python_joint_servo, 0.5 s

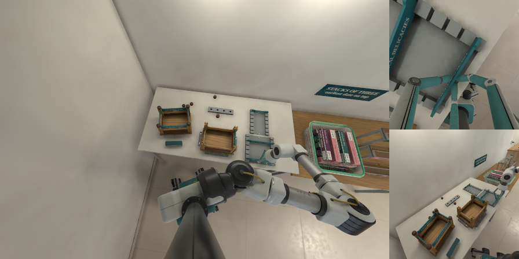R joints 81 133 -120 114 -101 54 11, 59 -560 38, 0 0 -100, -88 47 0, 8, tips 0 -11 200, 8 6 200, -8 6 200. Torso joints 453. Base. Camera 28 -31 1133, 36 -12 -92, -34 -94 -1
arm.servo_j([1.419, 2.330, -2.096, 1.994, -1.760, 0.942, 0.191])
arm.gripper.move(0.008)
arm.move_thumb(0.000, -0.011, 0.200)
arm.move_index(0.008, 0.006, 0.200)
arm.move_middle(-0.008, 0.006, 0.200)
torso.move(0.453)
base.move(0.000, 0.000, 0.000)

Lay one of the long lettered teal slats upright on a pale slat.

arm.servo_j([1.418, 2.332, -2.093, 1.994, -1.758, 0.943, 0.188])
arm.gripper.move(0.000)
arm.move_thumb(0.000, 0.004, 0.195)
arm.move_index(-0.009, -0.006, 0.193)
arm.move_middle(0.009, -0.005, 0.192)
